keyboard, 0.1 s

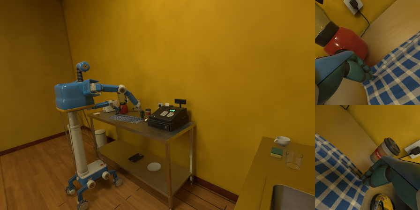R -256 637 2035, -4 100 -6, 53 7 84, 0, tips 14 38 126, 21 50 125, 6 48 126. L -691 636 2314, -4 100 -6, -53 -7 -84, 0, tips 13 -40 125, 22 -50 125, 6 -51 126. Base. Camera 656, -1 22 98, 100 6 0

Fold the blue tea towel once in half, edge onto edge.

R> f1 s1
